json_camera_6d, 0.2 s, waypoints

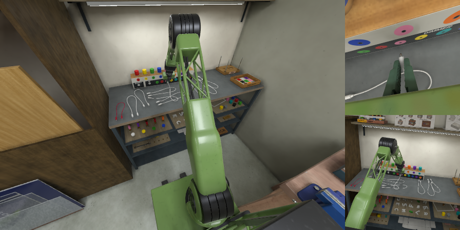R -52 -337 1187, -14 33 93, 95 -21 21, 10. Base. Camera 647, 0 -71 -71
{"arm": {"position": [-0.052, -0.337, 1.187], "rotation": [-0.267, -0.920, 0.286, 0.954, -0.210, 0.215], "gripper": 0.010}, "base": [0.000, 0.000, 0.000]}

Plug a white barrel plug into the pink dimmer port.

{"arm": {"position": [-0.052, -0.344, 1.209], "rotation": [-0.252, -0.929, 0.270, 0.959, -0.202, 0.201], "gripper": 0.000}, "base": [0.000, 0.000, 0.000]}
